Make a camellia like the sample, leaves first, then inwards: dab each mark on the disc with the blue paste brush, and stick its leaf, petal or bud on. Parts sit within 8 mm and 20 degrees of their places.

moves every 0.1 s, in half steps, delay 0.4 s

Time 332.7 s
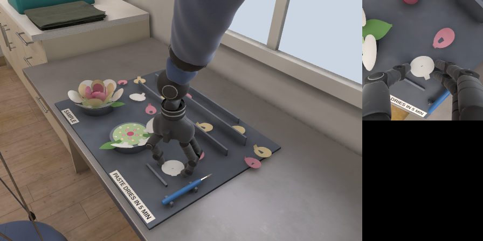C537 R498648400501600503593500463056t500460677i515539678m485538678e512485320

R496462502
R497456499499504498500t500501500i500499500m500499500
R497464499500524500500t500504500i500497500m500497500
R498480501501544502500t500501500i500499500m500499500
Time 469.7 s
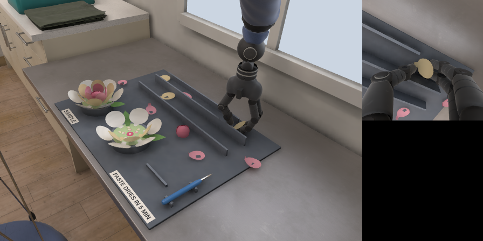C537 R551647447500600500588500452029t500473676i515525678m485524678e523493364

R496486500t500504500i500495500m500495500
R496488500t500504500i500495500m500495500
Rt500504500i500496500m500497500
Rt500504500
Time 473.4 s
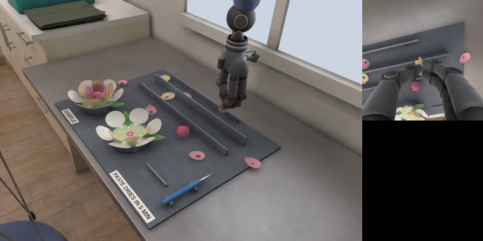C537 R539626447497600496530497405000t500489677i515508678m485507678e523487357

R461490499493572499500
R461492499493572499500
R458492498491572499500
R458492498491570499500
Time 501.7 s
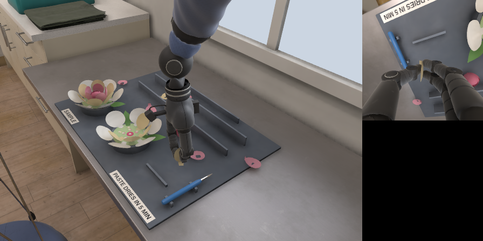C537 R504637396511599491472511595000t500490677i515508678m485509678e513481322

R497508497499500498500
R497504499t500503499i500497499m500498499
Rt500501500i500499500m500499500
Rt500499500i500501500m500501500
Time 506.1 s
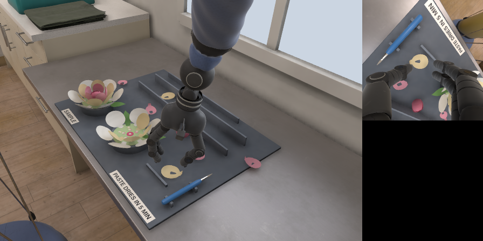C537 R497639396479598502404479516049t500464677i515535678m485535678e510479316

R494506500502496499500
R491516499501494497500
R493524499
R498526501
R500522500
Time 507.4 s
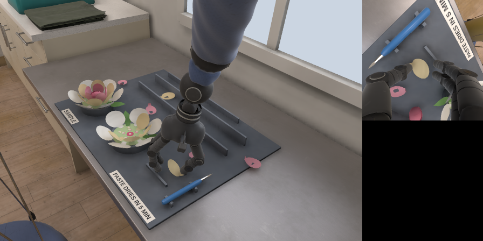C537 R497647396480598503403479512049t500464677i515535678m485535678e512481321

R502500499498500486500t500505500i500495500m500495500
R499494498499500487500t500504500i500495500m500495500
R497486499498500490500t500504500i500495500m500495500
R497482499498500490500t500504500i500495500m500495500
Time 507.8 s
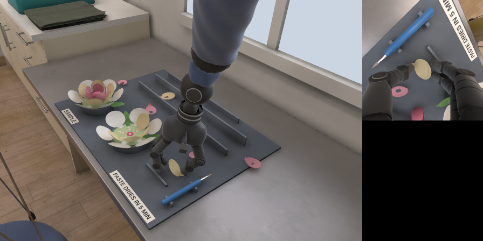C537 R499648396483598502402483512037t500470676i515530678m485530678e512481321

R500482500498500490500t500504500i500495500m500495500
R500484500500500489500t500504500i500495500m500495500
R498484501499500487500t500501500i500499500m500499500
R498484501t500503499i500498499m500498499
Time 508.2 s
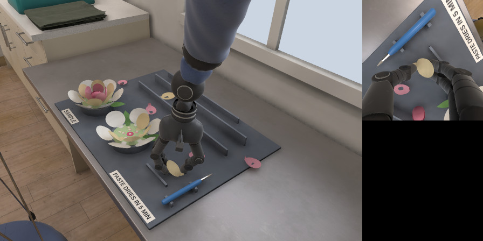C537 R500646395491600501401491512026t500475676i515524678m485524678e512481320

R498484501498500496500t500504500i500495500m500495500
R499486498499500498500m500496500
R499488498t500503501m500496501
Rt500504500i500496500m500496500
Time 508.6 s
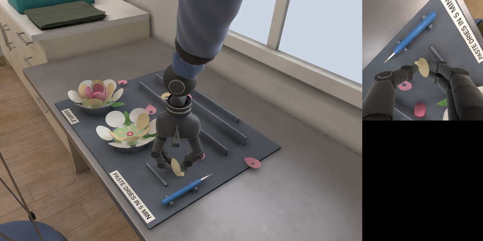C537 R500644395499600501401499512019t500479676i515520678m485520678e511480318

R497494499t500501500i500498500m500499500
Rt500503499i500497499m500498499
Rt500504500i500495500m500495500
hold
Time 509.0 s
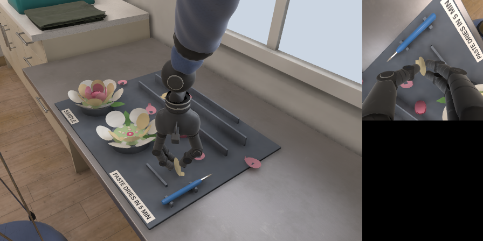C537 R501641395500600500401500512010t500483677i515515678m485516678e511479317

Rt500504500i500496500
Rt500504500i500497500m500496500
R496494502t500501499m500498499
R496492502t500501499i500498499m500498499
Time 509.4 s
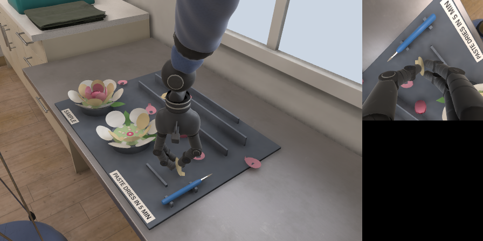C537 R500641395500600500401500512004t500486676i515512678m485513678e510479317

R497488499t500503499i500496499m500497499
R497484499i500497499m500498500
R497478499
R497472499m500498499
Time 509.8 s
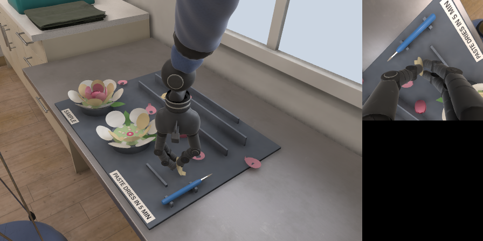C537 R500641395500600500401500512000t500489676i515509678m485509678e510479317

R498466501
R498464501
R497476499
hold
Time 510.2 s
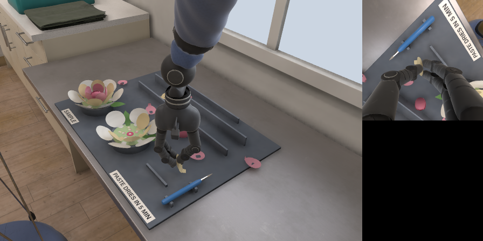C537 R500638395500600500401500512000t500489677i515508678m485509678e510478315

hold
hold
R497496499
hold
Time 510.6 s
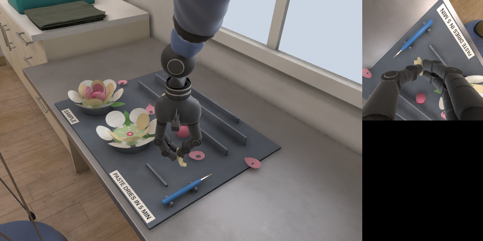C537 R500632395500600501401500512000t500489677i515508678m485509678e508476311

hold
R497496499
hold
hold
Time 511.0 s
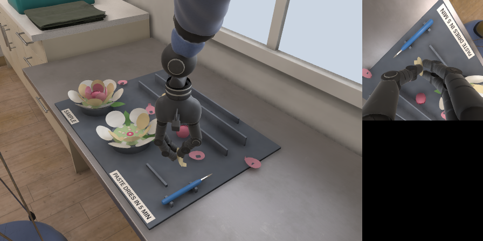C537 R500632395500600500401500512000t500489677i515508678m485509678e508476311

R478484515499502498500
R455470532498506494500
R428466551499508492500
R409470563498510490500
R401476571496512491500e546528602
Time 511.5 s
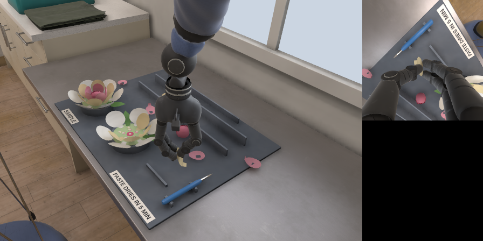C537 R500632395500600500401500512000t500489677i515508678m485509678e508476311

R403480570496512491500e548532623
R411486567496510491500e544540629
R416492560497510493500
R421496554499510492500
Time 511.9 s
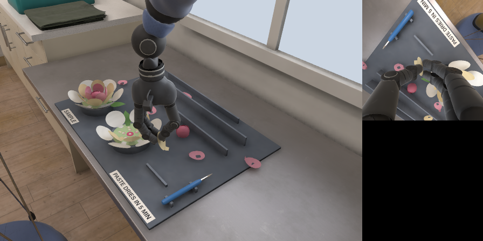C537 R487626405505600500402505517000t500489677i515508678m485509678e512479320

R425500550499508492500
R429504548497508493500
R431514548497508493500e501546651
R435524546499508492500e491546646
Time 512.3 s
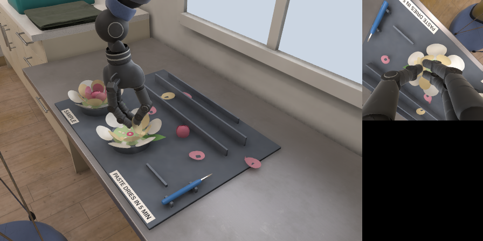C537 R467624420513599497404513526000t500489677i515508678m485509678e521488348

R446530537500506494500e487536617
R465532521498504496500e491522573
R484524509e494512528
R492512501e501506497
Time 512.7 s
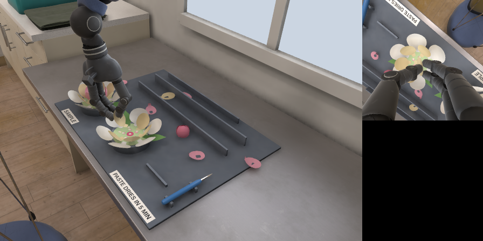C537 R453626430518598495407519531000t500489677i515508678m485509678e523498381

R496504500e504500488
hold
hold
hold
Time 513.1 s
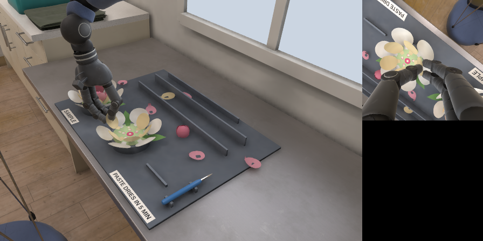C537 R447632434521598494408522533000t500489677i515508678m485509678e520504401

hold
hold
R497498499500502500500
R498504501499504498500
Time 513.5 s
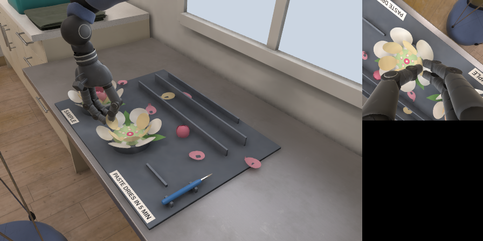C537 R447633434520598494408521533000t500489677i515508678m485509678e520505401

R500508504499506498500m500499500
R500510504
R498508501
R497504499t500502499i500498499
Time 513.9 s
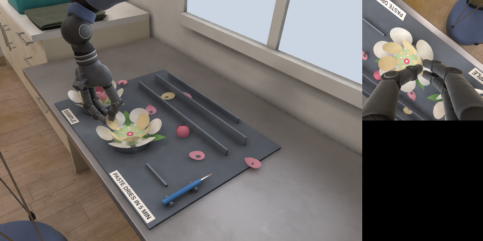C537 R447633434520598494408521533000t500489677i515508678m485509678e520505401

R497502499
hold
hold
hold
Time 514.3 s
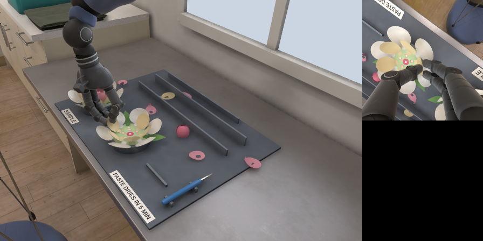C537 R448635435521598493409522536000t500489677i515508678m485509679e519506402

R497498499
R497500499
hold
hold
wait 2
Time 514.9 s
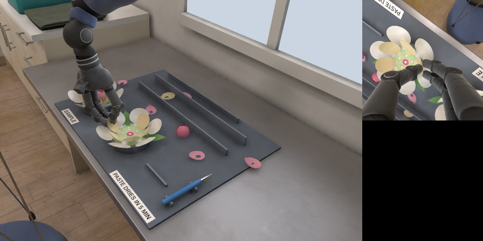C537 R448636435521598493409522536000t500489676i515508678m485509679e519507402

hold
R496498500
hold
hold
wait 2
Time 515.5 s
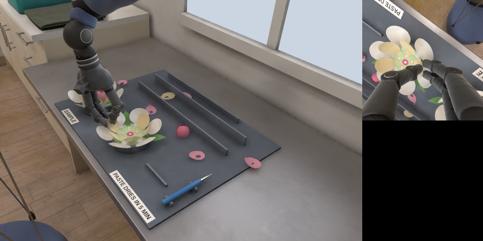C537 R448636435521598493409522536000t500489676i515508678m485509679e519507402

Ri500499499
Rt500501500i500499500m500499500
Rt500499500i500501500m500501500
Rt500498500i500502500m500502500
Rt500496500i500504500m500504500
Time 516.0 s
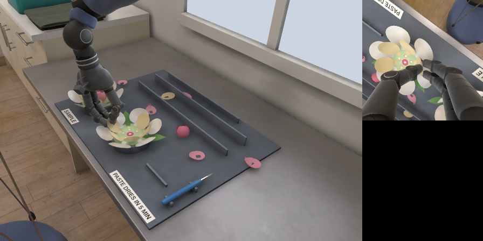C537 R448636435521598493409522536000t500489676i515508678m485509679e519507402

Rt500496500i500504500m500504500
Rt500498500i500504500
Rt500499500
hold
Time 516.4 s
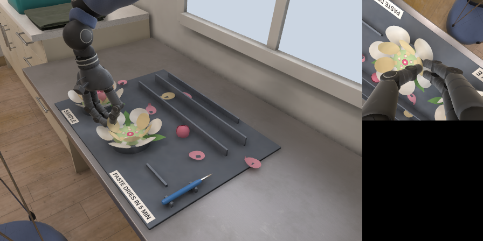C537 R448636435521598493409522536000t500488677i515509678m485510679e519507402

hold
R496492502t500497500i500503500m500503499
R494486502i500504500
R493480505i500503500e505480507
R492472507e504470520
R491462510e504458531
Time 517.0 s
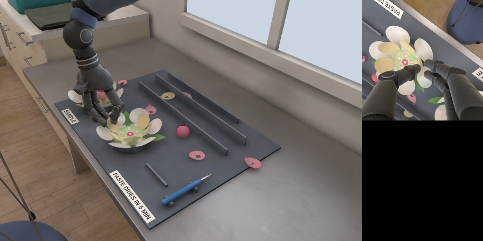C537 R448636435521598493409522536006t500485677i515513678m485514679e519507402

R493458514500498500500t500499500i500501500m500501500e505458522
R505464522496484502500
R517476530493470505500t500498500i500502500m500502500
R528488538491456506500
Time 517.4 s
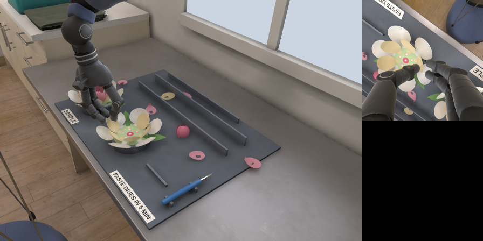C537 R447633436521598493409522536012t500482677i515517678m485517678e519503406

R533494543491448506500t500498500i500502500m500502500
R534500547494446507500e506476474
R535502548494446507500t500498500i500502500m500502500e508478473
R535504548494444507500
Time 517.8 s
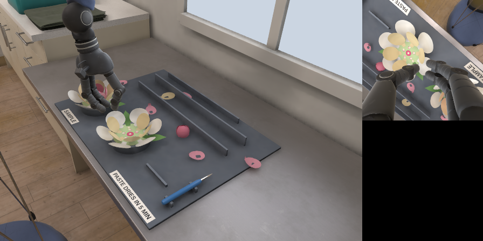C537 R448626441520598493405521525014t500481677i515518678m485518678e520496408

R534504547494444507500t500498500i500502500m500502500
R536506546493444505500
R537508548493442505500t500498500i500502500m500502500
R536510550496440506500e500488496
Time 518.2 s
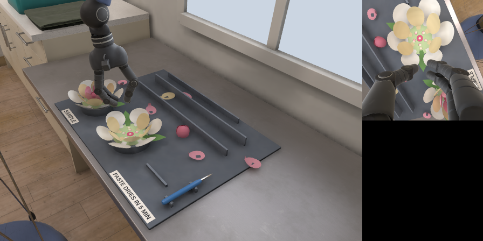C537 R455626449517598495402517491018t500479677i515519678m485519678e522491405

R536510552496440506500t500498500i500502500m500502500
R538510551496440506500
R537510549496440506500t500498500i500502500m500502500
R538510551498440505500
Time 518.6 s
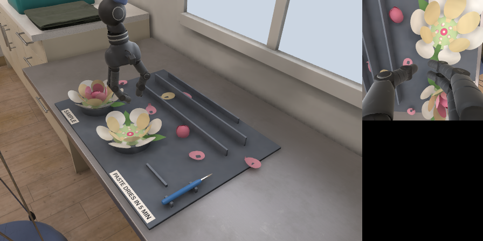C537 R464628461514599496416510447022t500477677i515522678m485522678e522490404

R538512551498438505500t500498500i500502500m500502500e499488513
R538514551497436503500
R539514553499436503500t500498500i500502500m500502500
R539516553500436504500i500502500m500502500
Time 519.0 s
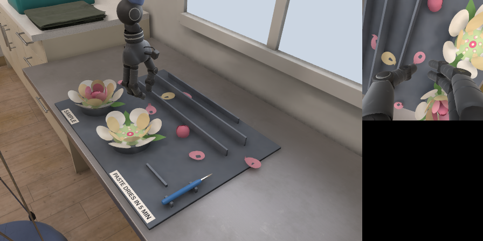C537 R472631472510599497447503416026t500475677i515523678m485524678e522487405

R541516552500438504500t500498500i500502500m500502500
R537516548501442502500e494496528
R532516541501450502500i500502500m500501500e494494528
R522514532501462502500t500499500i500501500m500501500
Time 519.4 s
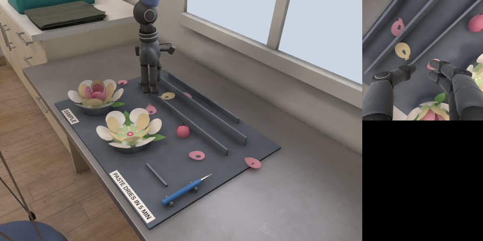C537 R481635483507600499490500401030t500473677i515525678m485525678e522485410

R515512522501474502500
R506508510502484499500e498514501
R502504504e500518494
Re501516491
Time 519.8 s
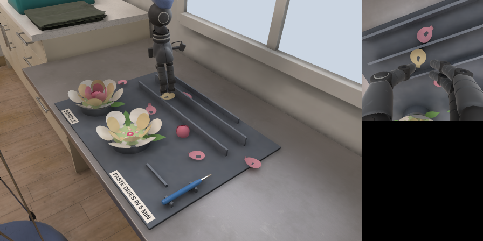C537 R489639494504600501531500405034t500471677i515527678m485527678e520484416

hold
R496496500500500500500
hold
hold
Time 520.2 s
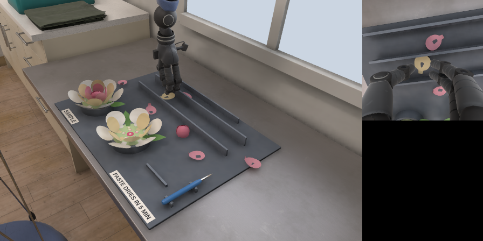C537 R491641497503600502544500410035t500470677i515528678m485528678e520486418

hold
R499506498
R498514496
R497520497
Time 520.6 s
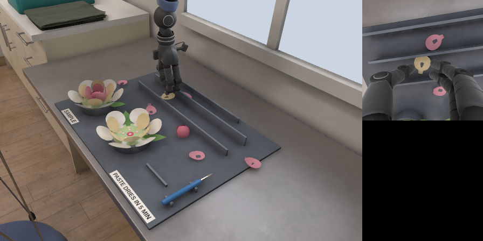C537 R491642497503600502544500410035t500470677i515528678m485528678e520487417

R497520499
R497512499
hold
hold
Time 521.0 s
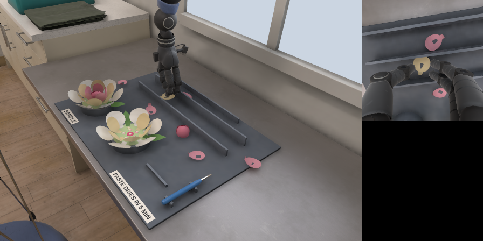C537 R491644497503600502544500410035t500470677i515528678m485528678e520488417

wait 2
R498502501
R498508501500498500500
R498508501
R497504499
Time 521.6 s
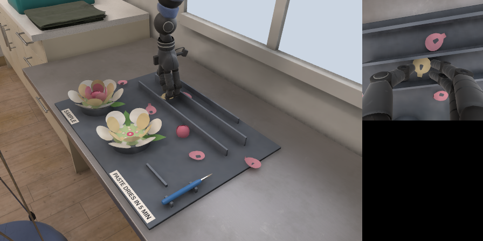C537 R491647496503600502544500410035t500470677i515528678m485528678e519490418

hold
hold
Rt500505500i500495500m500496500
Ri500494500m500495500
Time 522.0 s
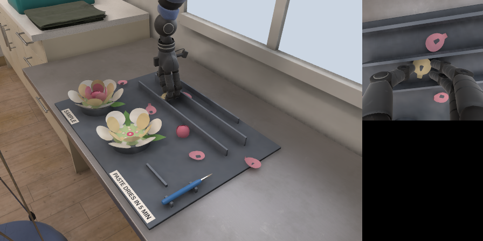C537 R491648497503600502545500410035t500470677i515528678m485528678e519491418

Rt500505500m500495500
Rt500506500i500494500m500495500
Rt500500499i500499500m500495500
Rt500502499i500499499m500499499
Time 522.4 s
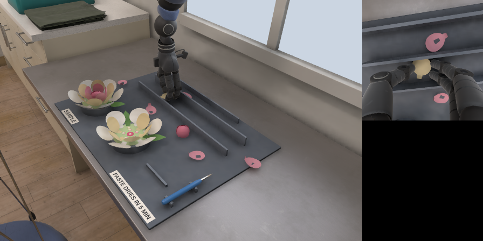C537 R491649497503600502545500410033t500471677i515527678m485527678e519491418

R497500499t500504498i500498499m500499499
hold
hold
hold
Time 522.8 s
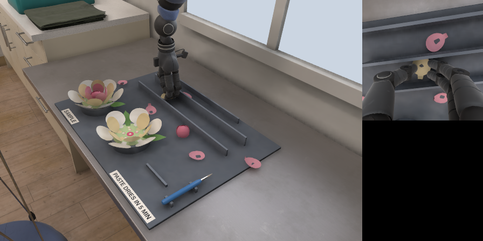C537 R491648497503600502545500410022t500476677i515521678m485522678e519491418

R497498499
R497496499
R497494499
hold
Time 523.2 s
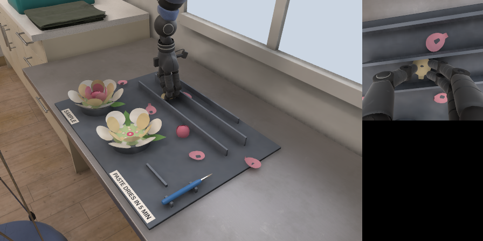C537 R491649497503600502545500410022t500477676i515521678m485521677e519491418

R497494499
R497492499
R496492500
R495490498
R495488498
R497478497
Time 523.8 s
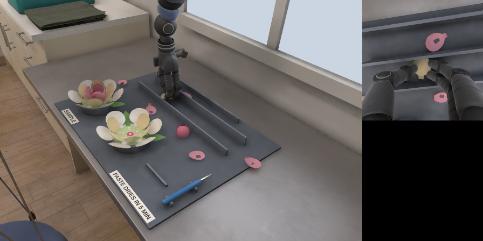C537 R491648497503600502545500410022t500477676i515522678m485521677e519491418

R495470498
R495460498
R494454496
R494452496
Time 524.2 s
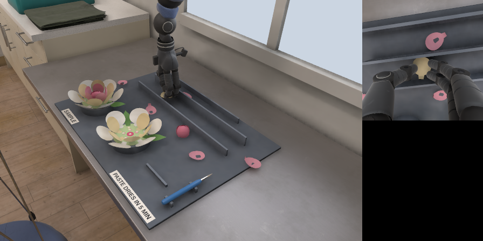C537 R491646496503600502545500411022t500477676i515522678m485521677e519490418

R494456496e504474494
R495472498
hold
hold
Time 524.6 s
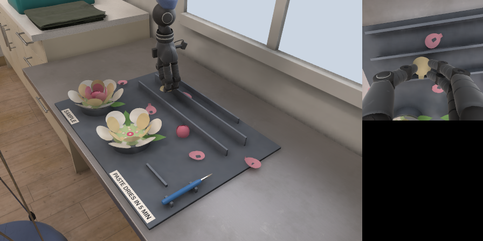C537 R490638496503600502545501410022t500477676i515522678m485521677e520486415

hold
R498486490500512500500
R501478480500524500500
R502476467501536502500
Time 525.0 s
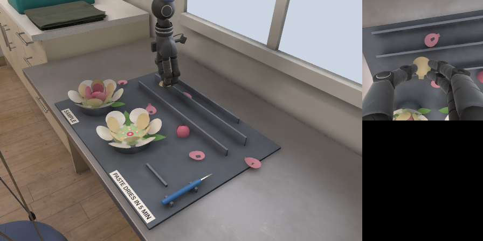C537 R490634495503600502545500410022t500477676i515522678m485521677e521482414

R500482459501546502500
R502486456503552501500
R502490458501552502500
R505492459501552502500e506502457
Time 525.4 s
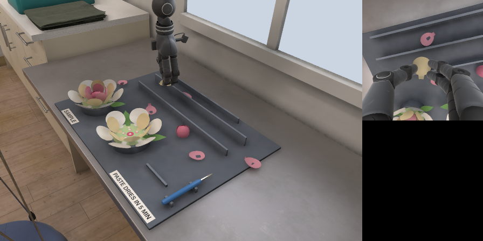C537 R490631493503600502534500406022t500477676i515522678m485521677e522481411

R502494458501550502500
R502494456500550500500
R502494456500550500500
R502496456501552502500
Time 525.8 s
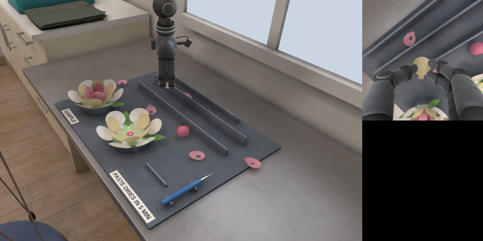C537 R491629484502600502497502400022t500477676i515522678m485521677e524482400

R504496457501552502500
R504496457501550502500
R502496456501550502500e499504455
R502498458500550500500e501500454
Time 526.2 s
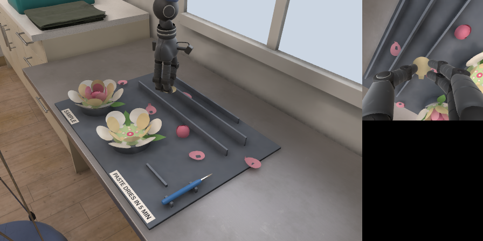C537 R492628475503600501461502408022t500477676i515522678m485521677e525483391

R502496458500552500500e499502455
R502498458501552502500e498502453
R504498457501550502500e497502451
R504500457500550500500e497504451
